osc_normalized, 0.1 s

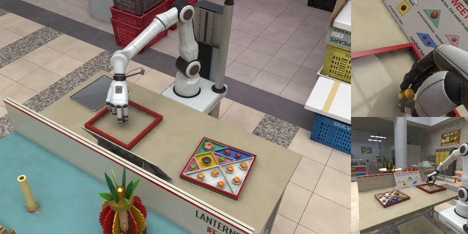R 564 -64 54, -1 0 -100, 84 54 -1, 17, tips 22 46 176, 34 82 177, 8 86 177, -14 58 83, -30 58 75. Base. Camera 1650 963 1348, -63 -41 -66, -56 83 2

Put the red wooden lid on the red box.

[-0.001, -0.001, 0.042, 0.000, 0.000, 0.000, 0.97, 0.000, 0.007, -0.003, 0.000, 0.000, 0.000, 0.000, 0.000, 0.000, -0.004, 0.006, -0.006, 0.000, 0.000, 0.000, 0.000, 0.000, 0.000]
